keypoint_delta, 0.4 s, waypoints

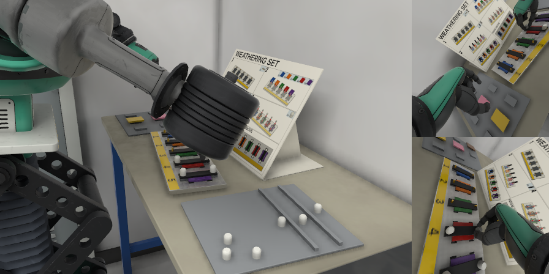R -3 373 861, 1 100 0, 25 0 97, 1, tips 16 35 124, 16 59 125, 6 44 67, -10 42 59, -22 40 54. L -194 258 1177, 0 100 0, -99 0 10, 35, tips 15 -12 124, 15 -81 126, 7 -43 74, -10 -40 66, -21 -39 60. Base. Camera 413, 0 35 94, 100 0 0

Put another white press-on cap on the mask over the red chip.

R501499499497500497499499506t500498500i500502500m500500499l500500500 L500500500496500500505500499t500500500m500500500r500500499l500500500 B500500500
